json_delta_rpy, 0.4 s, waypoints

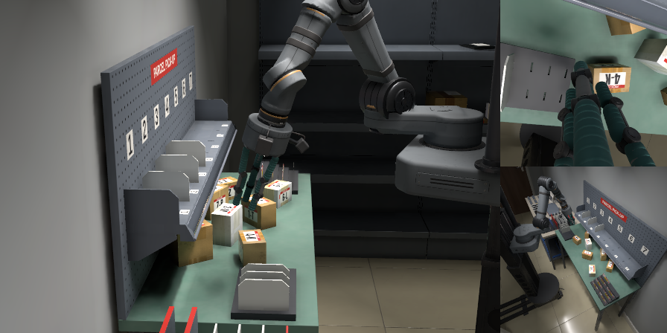R 461 308 195, 31 3 -95, 94 -17 30, 28. Camera -175 1602 706, 42 -86 -29, -90 -43 -1

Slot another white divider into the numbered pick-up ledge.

{"arm": {"position": {"x": -101.2, "y": 78.4, "z": -76.3}, "rotation": {"roll": 5.4, "pitch": -0.8, "yaw": 2.0}}}
